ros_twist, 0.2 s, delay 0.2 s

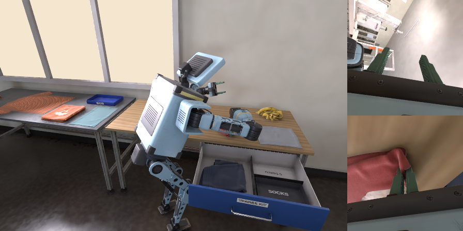R 472 -99 197, 0 15 -99, 1 -99 -15, 6. L 503 73 530, 42 -84 35, 5 41 91, 65. Base. Camera -472 -1144 1031, 36 82 -44, 91 -42 -3

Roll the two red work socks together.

right_twist: {linear: {x: 0.000, y: 0.000, z: 0.000}, angular: {x: 0.00, y: 0.00, z: 0.00}}
right_gripper: {position: 0.007}
left_twist: {linear: {x: 0.004, y: -0.045, z: -0.107}, angular: {x: -0.28, y: 1.39, z: -0.31}}
left_gripper: {position: 0.065}
cmd_vel: {linear: {x: 0.000, y: 0.000}, angular: {z: 0.00}}
